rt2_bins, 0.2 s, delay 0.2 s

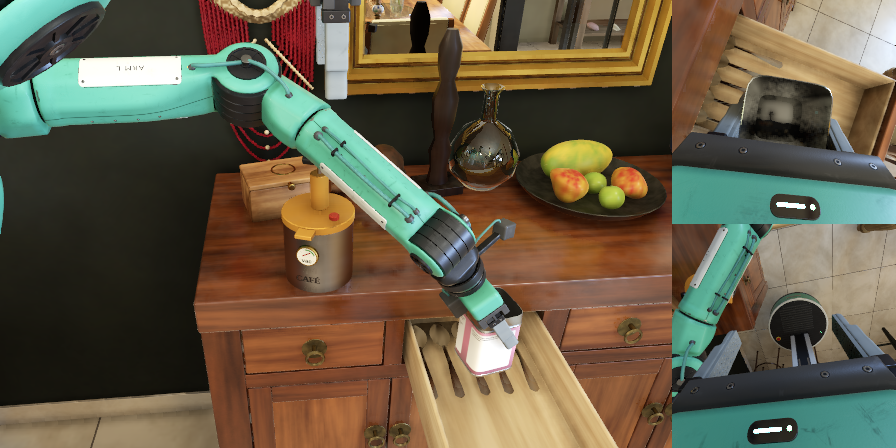R 578 35 1309, 0 0 -100, 0 -100 0, 110. L 843 99 877, 53 12 -84, 20 -98 -1, 74. Camera 523 -569 1489, 9 85 -52, 100 -10 0

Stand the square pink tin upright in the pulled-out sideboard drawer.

0 128 127 128 128 128 128 0 128 117 96 128 128 128 98
